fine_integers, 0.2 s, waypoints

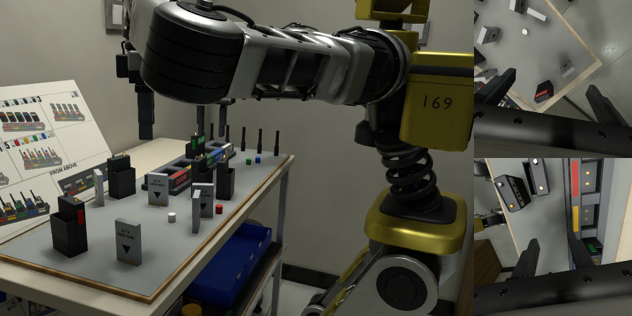R 445 -6 956, 0 0 -100, 96 26 0, 44. L 350 335 1040, 0 0 -100, -64 76 0, 110. Base. Camera -106 835 1180, 47 -84 -28, -87 -50 4
44489,-615,95597,19020,24950,14,4421,35028,33516,103967,-10781,29502,6,11000,0,0,0

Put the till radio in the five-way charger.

40400,2579,95469,18438,25441,25,4421,35029,33513,103970,-10779,29498,4,11000,0,0,2
